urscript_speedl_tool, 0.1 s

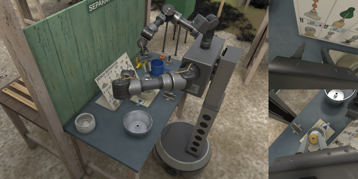R 107 941 1219, 21 87 -45, -91 0 -42, 30. L -84 1101 1054, -30 94 17, 50 0 86, 54. Base. Camera 1194, 0 69 73, 100 0 0

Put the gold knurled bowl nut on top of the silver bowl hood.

speedl(in_tool([0.007, 0.006, 0.012, 0.02, -0.02, -0.01]), a=5) # right
rq_move(255) # right
speedl(in_tool([0.000, 0.000, 0.000, 0.00, 0.00, 0.00]), a=5) # left
rq_move(129) # left
set_base([0.000, 0.000, 0.00])
